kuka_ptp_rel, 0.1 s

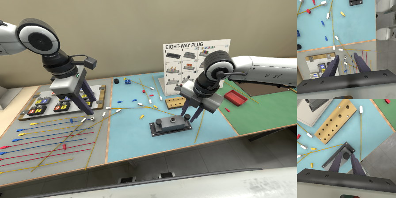R joints 94 56 -96 126 -89 87 118, 363 -212 84, 0 0 -100, -75 -66 0, 36. L joints 118 47 -113 112 107 -81 -26, 420 210 147, 0 0 -100, -100 -7 0, 61. Torso joints 283. Base. Head -6 50. Camera 147 -8 486, 64 -6 -76, -10 -100 0

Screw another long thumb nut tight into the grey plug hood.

R: PTP_REL {A1 -0.19, A2 -0.04, A3 0.39, A4 -0.08, A5 0.06, A6 0.23, A7 -11.32}
L: PTP_REL {A1 0.06, A2 -0.02, A3 0.04, A4 -0.07, A5 0.09, A6 -0.08, A7 -0.05}
